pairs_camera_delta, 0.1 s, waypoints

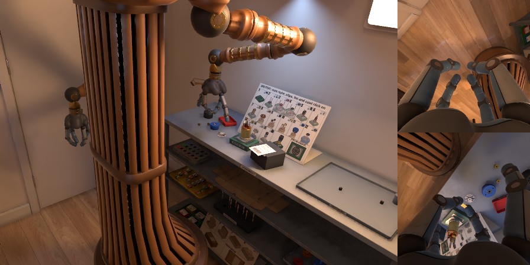R 70 -110 1635, -6 89 44, 80 -23 56, 11, tips 0 -15 178, 116 0 177, 0 16 178, -116 0 177. L -675 53 1766, -6 89 45, 63 -32 71, 30, tips 0 25 179, 24 0 179, 0 -25 179, -25 0 179. Base. Camera 1589, 5 -89 -45

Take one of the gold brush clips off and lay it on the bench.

R: position x=-17 y=+8 z=+24 rotation rx=+0.6 ry=+1.5 rz=+0.4 grip=-11 thumb thumb_x=+0 thumb_y=+11 thumb_z=-6 index index_x=+0 index_y=+0 index_z=+0 middle middle_x=+0 middle_y=-17 middle_z=-10 ring ring_x=+0 ring_y=+0 ring_z=+0 | L: position x=+1 y=+0 z=-1 rotation rx=+0.0 ry=+0.0 rz=-0.1 grip=-1 thumb thumb_x=+0 thumb_y=+0 thumb_z=+1 index index_x=+0 index_y=+0 index_z=+0 middle middle_x=+0 middle_y=+0 middle_z=+0 ring ring_x=+0 ring_y=+0 ring_z=+0 | base forward=+1 left=+1 turn_left=+0.0
